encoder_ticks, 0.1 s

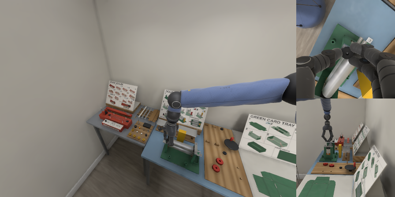R joints 99 13 -109 116 -71 1 163, 582 80 176, 0 1 -100, 88 48 0, 13, tips 0 -18 176, 15 18 178, -15 17 178. Torso joints 794. Base. Camera 138 34 829, 75 35 -56, 42 -91 0
3172,2192,811,3365,1240,2054,3902,13,0,-18,176,15,18,178,-15,17,178,794,0,0,2048

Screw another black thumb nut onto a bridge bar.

3171,2193,812,3365,1241,2056,3900,0,0,-16,176,15,16,178,-15,16,178,794,0,0,2048
